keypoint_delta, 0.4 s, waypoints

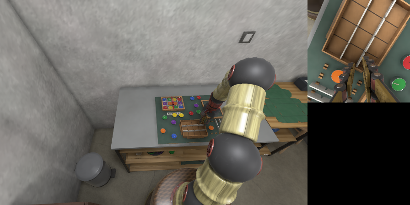R 367 875 534, -1 100 0, -56 -1 83, 17. Base. Camera 943, 0 77 63, 100 0 0

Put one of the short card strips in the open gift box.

R583500502515499514491499486 B500500500
